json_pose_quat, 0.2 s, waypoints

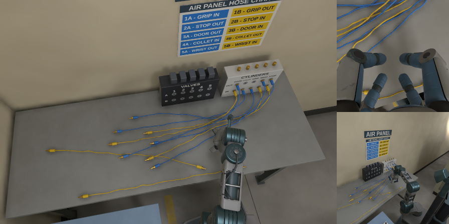R 480 -47 106, 25 -14 -96, -94 -27 -20, 42, tips 0 -30 158, 30 0 158, 0 30 157, -30 0 158. Base. Camera 176 332 1226, 43 -16 -89, -33 -94 1
{"arm": {"position": [0.480, -0.047, 0.106], "rotation": [0.021, -0.786, 0.602, -0.142], "gripper": 0.042, "thumb": [0.000, -0.030, 0.158], "index": [0.030, 0.000, 0.158], "middle": [0.000, 0.030, 0.157], "ring": [-0.030, 0.000, 0.158]}, "base": [0.000, 0.000, 0.000]}

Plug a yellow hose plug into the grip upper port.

{"arm": {"position": [0.456, 0.010, 0.089], "rotation": [0.010, -0.772, 0.630, -0.081], "middle": [0.000, 0.031, 0.157]}}
